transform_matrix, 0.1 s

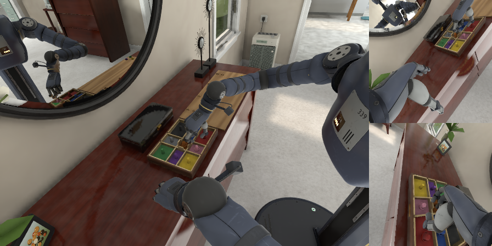R 552 -115 845, 1 0 -100, 76 66 1, 18, tips 17 24 107, 17 70 108, 7 44 70, -10 39 61, -21 39 55. L 539 226 951, 0 0 -100, -77 64 0, 96, tips 15 12 123, 21 -106 124, 4 -106 125, -13 -107 122, -28 -104 102. Base. Camera 443 475 1461, 19 -73 -65, -98 -18 -9
right matrix: -0.656 0.755 0.009 0.552 0.755 0.656 -0.001 -0.115 -0.007 0.006 -1.000 0.845; gripper: 0.018; thumb: 0.017 0.024 0.107; index: 0.017 0.070 0.108; middle: 0.007 0.044 0.070; ring: -0.010 0.039 0.061; little: -0.021 0.039 0.055
left matrix: -0.639 -0.769 0.001 0.539 -0.769 0.639 0.002 0.226 -0.002 0.000 -1.000 0.951; gripper: 0.096; thumb: 0.015 0.012 0.123; index: 0.021 -0.106 0.124; middle: 0.004 -0.106 0.125; ring: -0.013 -0.107 0.122; little: -0.028 -0.104 0.102
base: 0.000 0.000 0.000

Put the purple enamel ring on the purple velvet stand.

right matrix: -0.601 0.799 0.002 0.534 0.799 0.601 0.003 -0.158 0.001 0.004 -1.000 0.856; gripper: 0.017; thumb: 0.016 0.024 0.106; index: 0.017 0.070 0.107; middle: 0.007 0.044 0.073; ring: -0.010 0.039 0.063; little: -0.021 0.039 0.058
left matrix: -0.639 -0.769 0.002 0.539 -0.769 0.639 0.003 0.226 -0.003 0.001 -1.000 0.951
